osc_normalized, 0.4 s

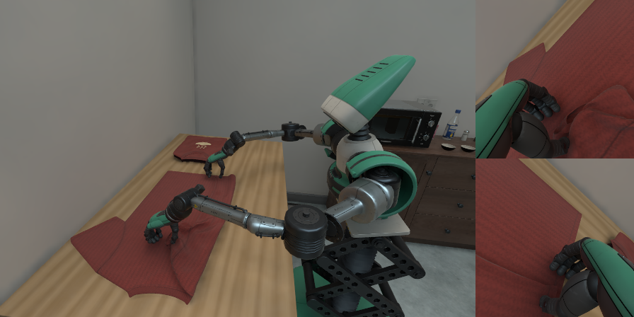R 639 -202 823, -1 0 -100, 100 0 -1, 40, tips 15 19 125, 21 74 125, 4 74 126, -13 75 122, -28 77 109. L 707 263 825, -1 -1 -100, -97 26 0, 40, tips 15 -19 124, 21 -74 126, 4 -74 125, -13 -75 122, -27 -76 110. Base. Camera 410 891 1434, 10 -90 -42, -99 -13 4

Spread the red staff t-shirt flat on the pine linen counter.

[0.002, 0.000, -0.017, 0.000, 0.000, 0.000, 0.16, 0.000, 0.000, 0.000, 0.000, 0.000, 0.000, 0.000, 0.000, 0.000, 0.000, 0.000, 0.000, 0.000, 0.000, 0.000, 0.004, -0.002, -0.006, 0.000, 0.000, 0.000, 0.17, 0.000, 0.000, 0.000, 0.000, 0.000, 0.000, 0.000, 0.000, 0.000, 0.000, 0.000, 0.000, 0.000, 0.000, 0.000, 0.000, 0.000, 0.000]
